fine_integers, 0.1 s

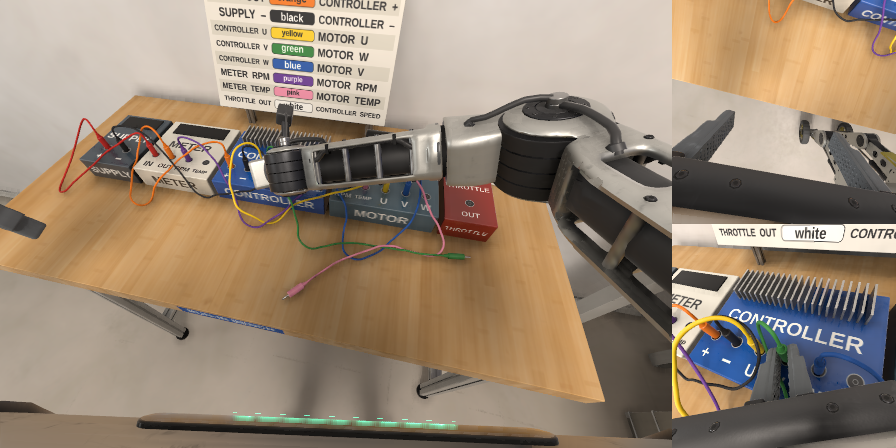R 538 131 84, 72 27 -64, 35 -94 -1, 10. L 294 429 216, 20 -3 -98, -15 -99 0, 110. Base. Head 2 54. Camera 112 2 482, 58 2 -81, 3 -100 0
53849,13118,8407,-26721,-4780,-12454,1040,29396,42882,21607,31004,-2287,3105,11000,0,0,0,336,9497

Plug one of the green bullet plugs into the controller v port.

53955,13025,7561,-26771,-4766,-12430,0,29416,42882,21602,31003,-2285,3098,11000,2,1,3,332,9496
